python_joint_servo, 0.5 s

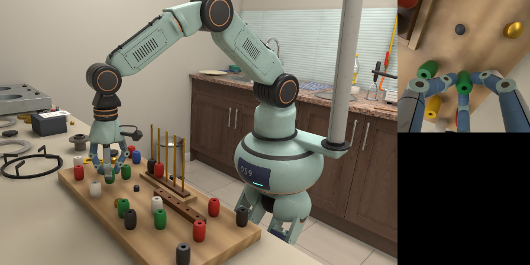R joints 10 38 79 2 55 -11, 565 -103 77, 0 0 -100, 100 0 0, 22, tips 0 -19 146, 17 10 147, -16 9 146. Torso joints 279. Base. Camera 908 625 450, -64 -70 -31, -74 67 4
arm.servo_j([0.177, 0.671, 1.387, 0.028, 0.955, -0.193])
arm.gripper.move(0.022)
arm.move_thumb(0.000, -0.019, 0.146)
arm.move_index(0.017, 0.010, 0.147)
arm.move_middle(-0.016, 0.009, 0.146)
torso.move(0.279)
base.move(0.000, 0.000, 0.000)

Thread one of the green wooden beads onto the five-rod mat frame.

arm.servo_j([0.148, 0.479, 1.433, 0.021, 1.102, -0.158])
arm.gripper.move(0.007)
arm.move_thumb(0.000, -0.009, 0.142)
arm.move_index(0.002, 0.001, 0.139)
arm.move_middle(-0.002, 0.002, 0.140)
